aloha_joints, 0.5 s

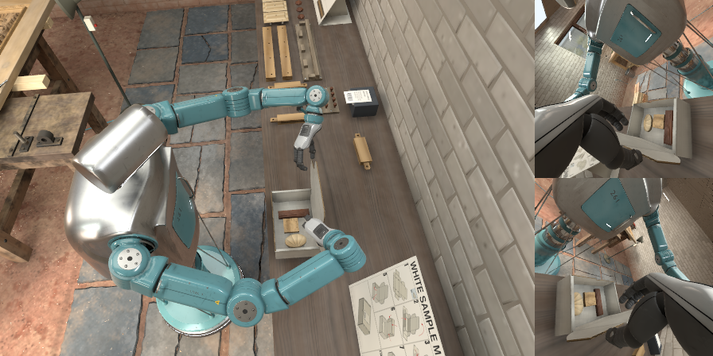R joints 77 23 -42 57 101 -102 -98, 555 -140 1073, 18 30 -94, -59 79 14, 48, tips 15 15 124, 21 78 126, 4 78 125. L joints 86 22 -59 46 113 -99 -108, 565 136 1073, 16 -31 -94, 65 75 -14, 48, tips 15 -15 125, 21 -78 125, 4 -78 126. Torso joints 336. Base. Camera 419 -565 2058, 0 55 -83, 99 -9 -6
[1.502, 0.380, -1.038, 0.801, 1.977, -1.735, -1.876, 0.50, 0.015, -0.015, 0.125, 0.021, -0.078, 0.125, 0.004, -0.078, 0.126, 1.345, 0.396, -0.731, 0.993, 1.754, -1.777, -1.709, 0.50, 0.015, 0.015, 0.124, 0.021, 0.078, 0.126, 0.004, 0.078, 0.125, 0.336, 0.000, 0.000, 0.000]

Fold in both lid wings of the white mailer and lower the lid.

[1.519, 0.301, -1.047, 0.645, 1.951, -1.739, -1.956, 0.49, 0.015, -0.015, 0.125, 0.021, -0.078, 0.125, 0.004, -0.078, 0.126, 1.362, 0.351, -0.744, 0.894, 1.725, -1.755, -1.758, 0.50, 0.015, 0.016, 0.124, 0.021, 0.078, 0.126, 0.004, 0.078, 0.125, 0.336, 0.000, 0.000, 0.000]
